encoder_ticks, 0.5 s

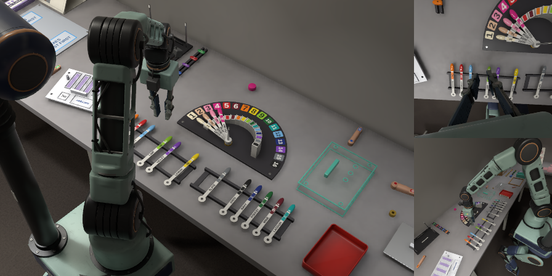R joints -35 24 0 108 0 48 11, 408 268 116, 1 1 -100, 41 -91 0, 23. Torso joints 310. Base. Camera -277 -563 1238, 47 45 -76, 69 -72 0
1647,2316,2049,3274,2049,2597,2176,23,310,0,0,2048

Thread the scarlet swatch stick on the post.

1482,2337,2033,3317,2058,2534,2530,23,310,0,0,2048
